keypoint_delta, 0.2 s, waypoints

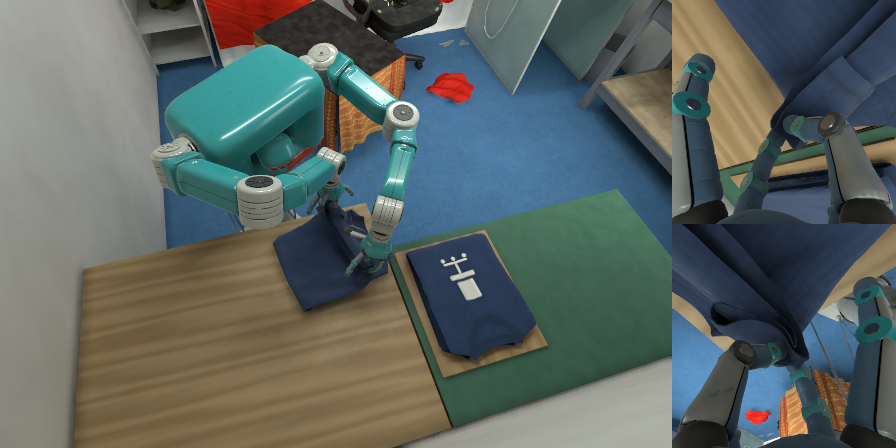R -16 1012 669, 0 100 6, -45 -5 89, 0, tips 0 -5 121, 75 0 122, 0 7 125, -76 0 122. L 99 1011 443, -15 94 -31, -46 21 86, 0, tips 0 9 121, 75 0 122, 0 -4 124, -75 0 122. Base. Camera 1132, 0 86 50, 100 0 0

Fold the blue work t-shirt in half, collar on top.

R484483488503499510503498510t500529475i500500500m500458451r500500500 L484483497504498492504496492t500473478i500500500m500541451r500500500 B500500500
